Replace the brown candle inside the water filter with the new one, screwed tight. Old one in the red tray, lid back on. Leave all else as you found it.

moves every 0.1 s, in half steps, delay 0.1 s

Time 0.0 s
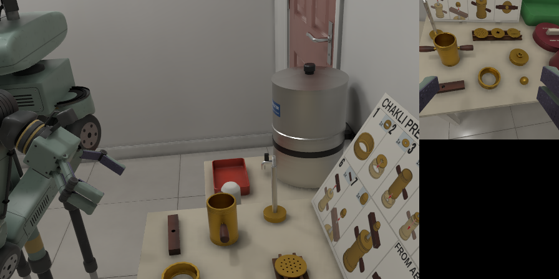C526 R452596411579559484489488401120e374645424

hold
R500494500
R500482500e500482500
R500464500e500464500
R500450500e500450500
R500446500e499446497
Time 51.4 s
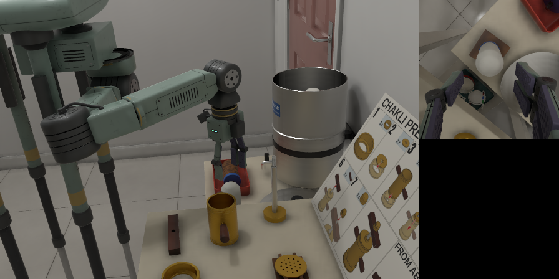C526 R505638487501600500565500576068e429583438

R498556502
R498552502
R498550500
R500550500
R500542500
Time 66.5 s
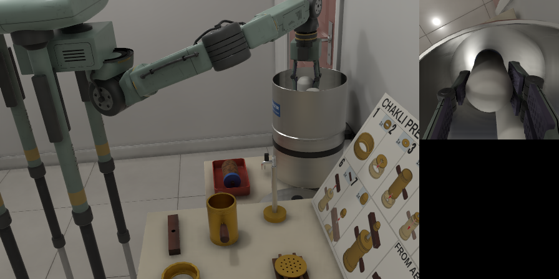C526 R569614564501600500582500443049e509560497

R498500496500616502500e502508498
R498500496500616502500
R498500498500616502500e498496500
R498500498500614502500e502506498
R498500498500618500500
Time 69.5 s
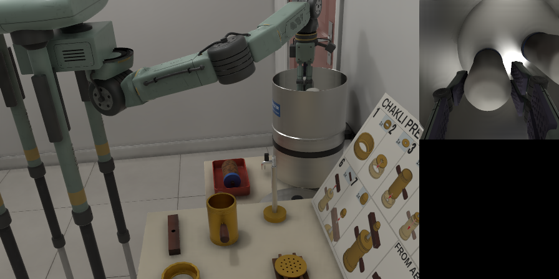C526 R568614564500600500494500400056e511569496

R500500500500390500500
R500500500500392500500
R500502500500390500500
R500500500500390500500
R500500500500390500500e500496502
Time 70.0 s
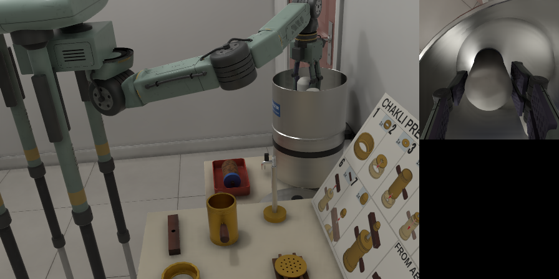C526 R568614564500600500579500439056e512572495

R500500500500390500500
R500500500500392500500
R500500500500392500500
R500500500500390500500
R500500500500392500500e498492500
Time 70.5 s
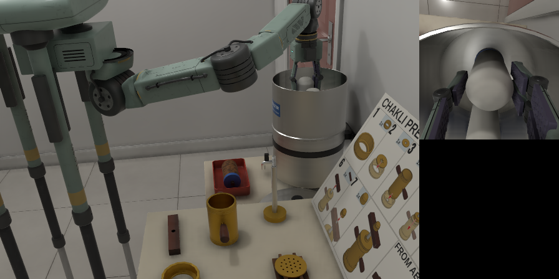C526 R568614564500600500595500531056e513573495

R500500500498390500500e496482502
R500500500498392500500
R500500500500388500500
R500500500500390500500
R500500500500390500500
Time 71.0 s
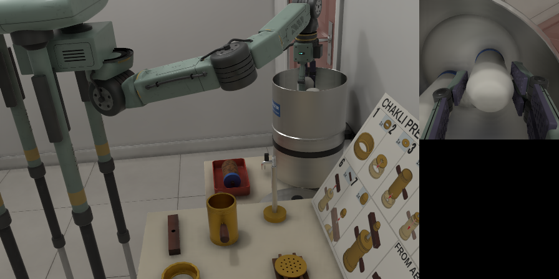C526 R568614564500600500527500596056e512573496

R500500500500406500500e498486502
R500500500500434500500
R500498498500466500460e496482500
R500500500500492500460
R500500500500516500460
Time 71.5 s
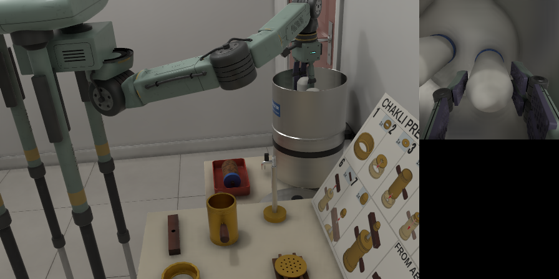C526 R568614564500600500468500595052e512570496

R500500500500540500460
R500502500500568500490
R500502498500592500490
R500502498500610500490
R502502498500616500500
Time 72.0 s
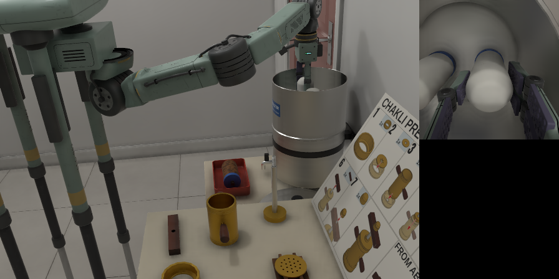C526 R568614564500600500521500598049e511568496

R500502498500618500500
R500502498500618500500
R500502498500614500500
R500502498500616500500
R500502496500614500500
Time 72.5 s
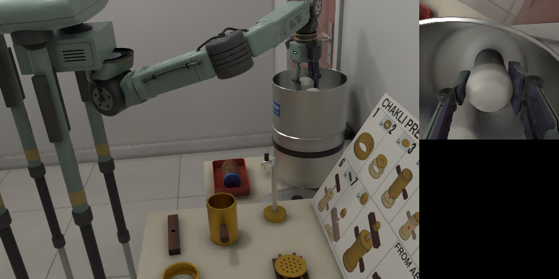C526 R568614564500600500595500532049e510563496

R500502496500614500500
R500502496500614500500
R500502496498616500500e498496500
R500502496498616500500
R498502496500616500500e504508498
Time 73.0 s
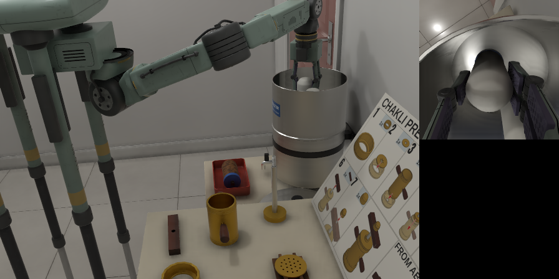C526 R569614564500600500576500435049e509560497

R498502496500614500500e504508498
R498502496500618502500
R498502496500614502500e500500500
R498502498500616502500e502506500
R498502498500616502500
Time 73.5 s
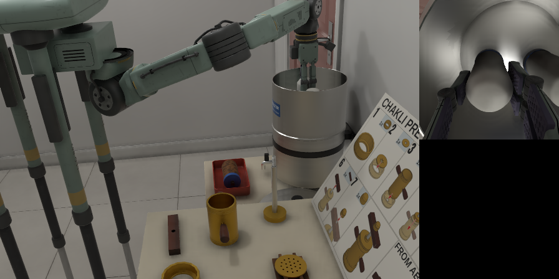C526 R569614564501600500483500401049e509560496

R498502498500616502500e502504500
R498502498500616502500e502508496
R498502498500616500500
R498502498500614500500e496494498
R498502498500616500500e500506496
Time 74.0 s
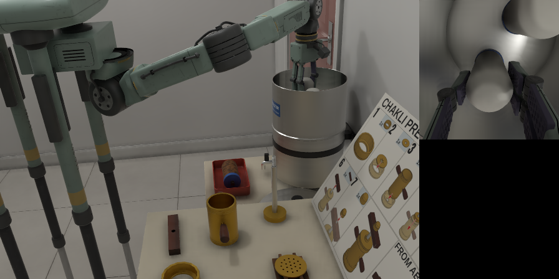C526 R569614564500600500407500465049e509560497

R498502500500588500500
R498502500500548500500
hold
hold
hold
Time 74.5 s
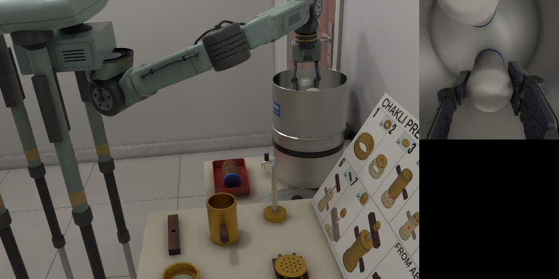C526 R568614564500600500401500515049e509560497

R498500500500498500510
R498500500500498500507
R500500500
hold
R500500500500476500500
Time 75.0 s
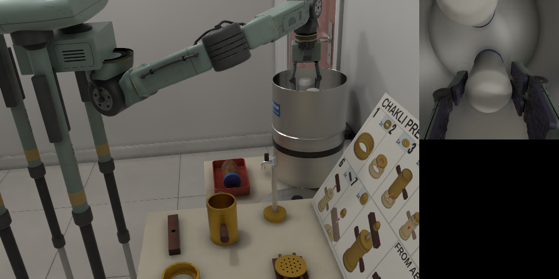C526 R568615564500600500401500515056e509560497

R500500500500432500500
R500500500500396500500
R500502500500384500500
R500500500500382500500
R500500500500384500500
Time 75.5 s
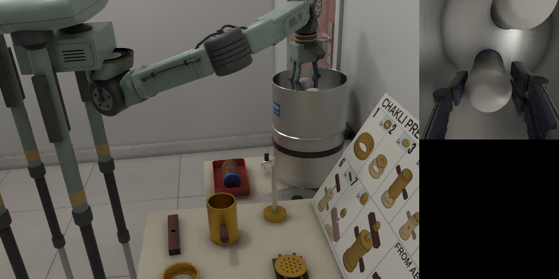C526 R568615564500600500416500445056e510564496

R500500500500384500500
R500502500500386500500
R500500500500382500500
R500500500500382500500
R500500502500384500500
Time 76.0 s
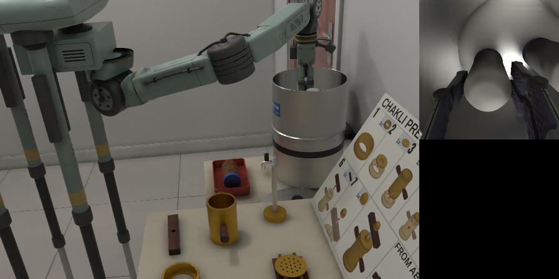C526 R568615564500600500514500401056e511569495

R500500502500384500500
R500500500500384500500
R500500500500384500500e506520501
R500500500500382500500e502508500
R500502500500382500500e498492500
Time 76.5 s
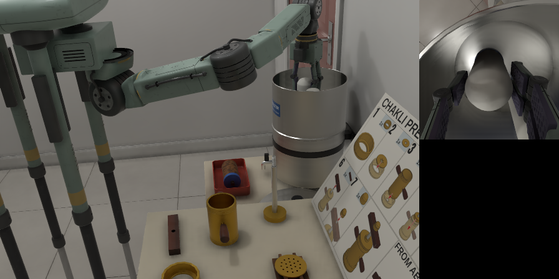C526 R568615564500600500588500453056e512572496

R500500498500384500500
R500500498500384500500
R500500500500382500500
R500500500500382500500e500500500
R500500500500400500500e496484500
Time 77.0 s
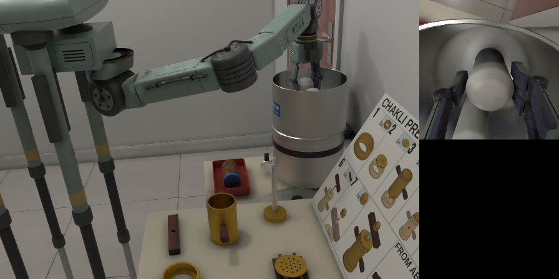C526 R568615564500600500585500553056e512572495

R500498500500436500500
R500500500500466500460
R500500500500492500460
R500500500500516500460
R500500500500540500460
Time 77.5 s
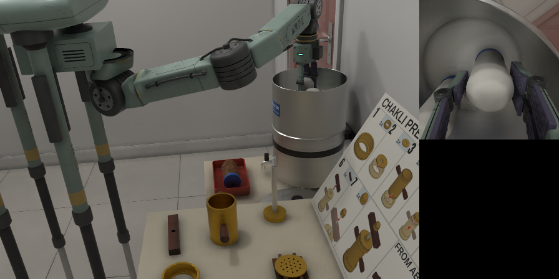C526 R568615564500600500558500582050e512571496

R500500498500564500490
R500500498498584500490
R500500498498598500490
R500500498500602500500
R500500498500604500500
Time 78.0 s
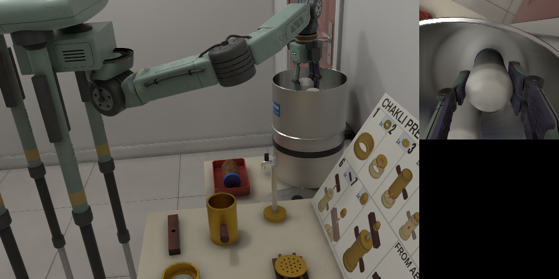C526 R568615564500600500596500528049e511568496

R500500498500602500500
R500500498500606500500
R500500498500602500500
R500500498500604500500
R500500498500602500500
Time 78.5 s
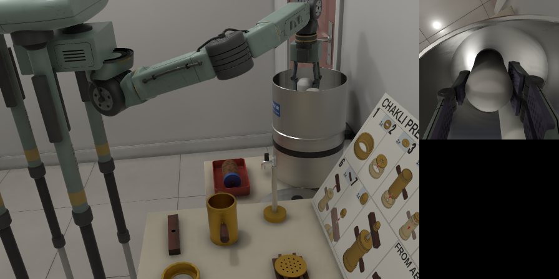C526 R568615564500600500581500441049e510563496

R500500498500602500500
R500500498500604500500
R500500498500604500500e498496500
R500500498500604500500e502506498
R500500498500602500500
